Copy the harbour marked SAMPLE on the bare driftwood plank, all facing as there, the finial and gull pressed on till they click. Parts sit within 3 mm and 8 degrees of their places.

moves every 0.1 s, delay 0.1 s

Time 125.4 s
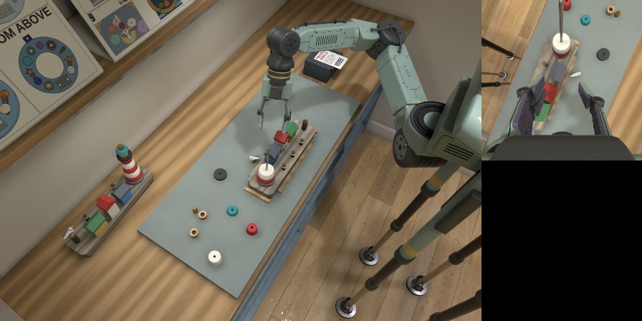C556 R526704425493593464402500519060e611670476

R513514550509508498500e526499501
R513515550508508497500e523498500
R513515550508509497500e521497499
R514515550509509497500e519499499
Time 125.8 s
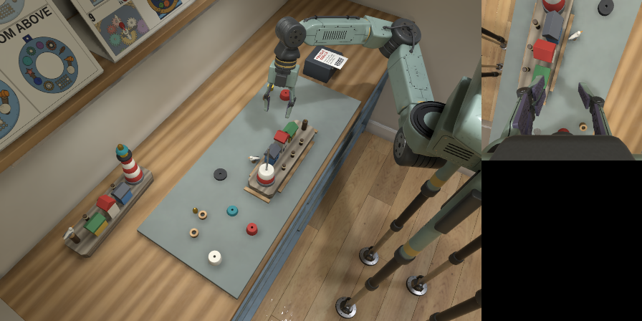C556 R531710447492597476405500532060e622669477

R513515549508508497500e516497498
R514515550508508496500
R513514549508508496500
R513515549508509496500e508499499
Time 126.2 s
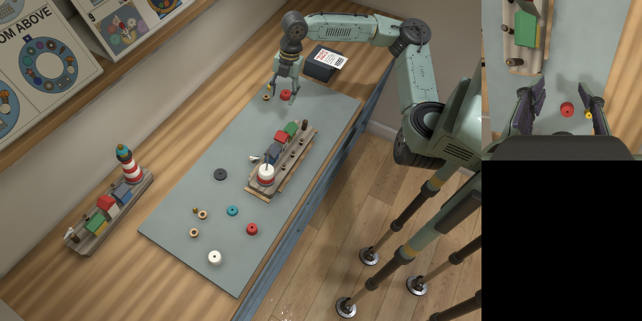C556 R537717468495599488410501543060e629669476

R513517549508509496500e507498499
R511519542507506497500e505502500
R509523534505504498500e503507501
R505522520503503499500
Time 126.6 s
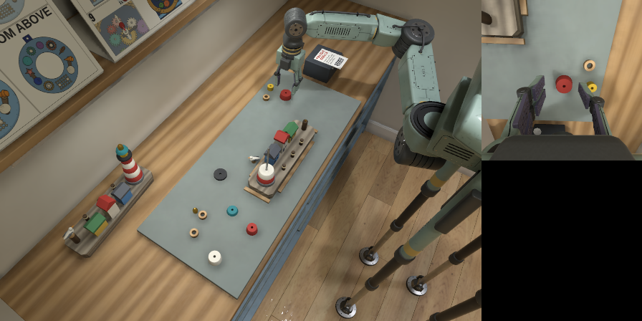C556 R543725488499600498415500553060e632669476

R502516507
R500508500
hold
hold
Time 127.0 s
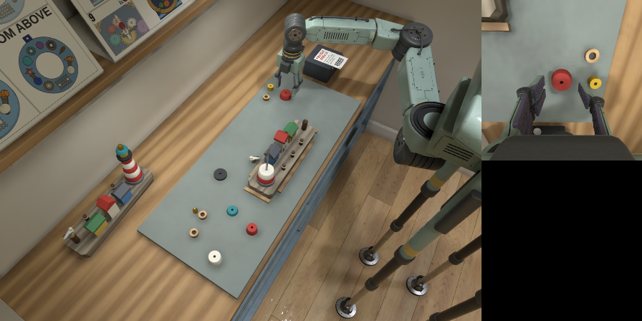C556 R544731491500600500416500554060e633673477

hold
R499507499
R499513499
R500516500
R500514500
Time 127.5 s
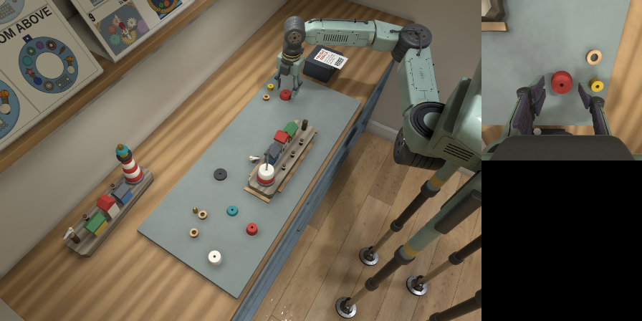C556 R543733491500600500416500554060e633674477

R500509500
R500503500
hold
R500500500500500500470
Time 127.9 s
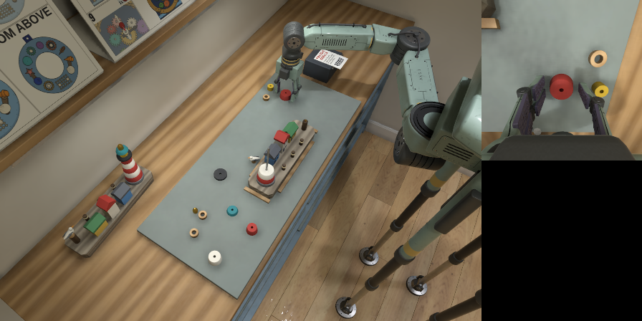C556 R543737491500600500416500554060e633676477

hold
hold
hold
hold
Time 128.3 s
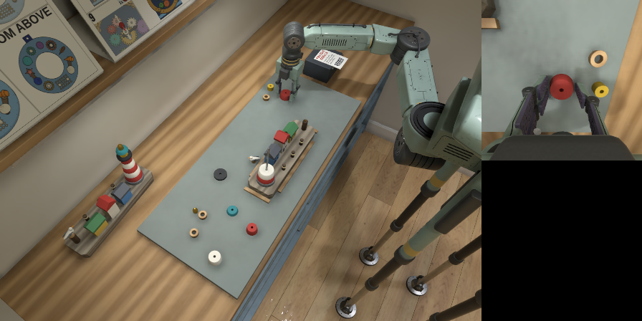C556 R543737491500600500416500554045e633677477

hold
hold
hold
hold
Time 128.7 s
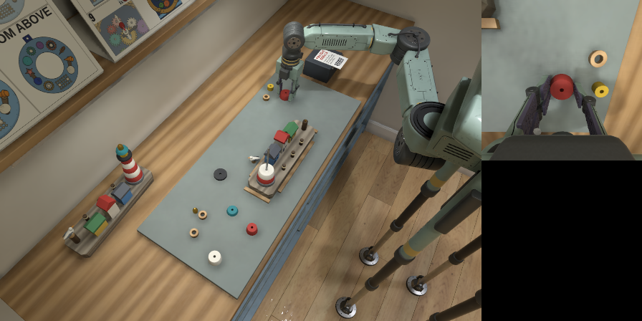C556 R543737491500600500416500554041e633677477

hold
R500493499
R499485496e500488498
R497476485
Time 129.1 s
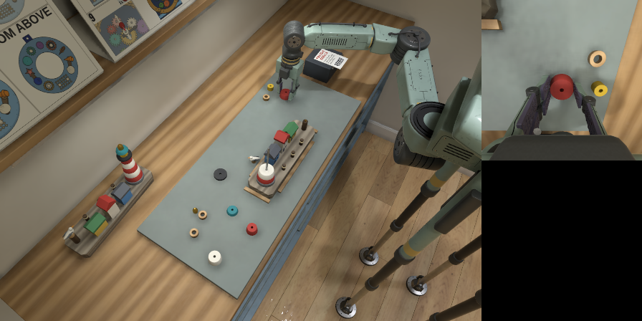C556 R543735491500600500416500554041e633676477

R493471472
R490471461
R489474455e489482497
R489475452e487479496
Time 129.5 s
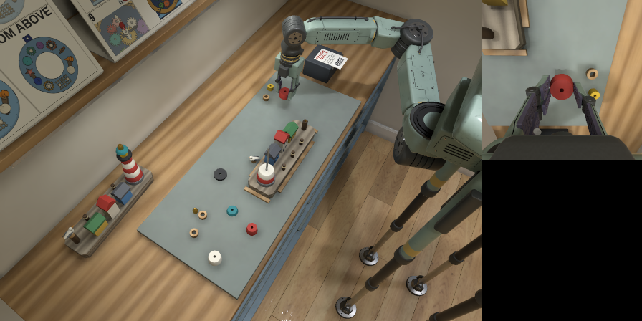C556 R540724477500600501416499554041e631669476

R489476453e485481496
R488476452e482484496
R488477452e480485496
R488476452e478482494
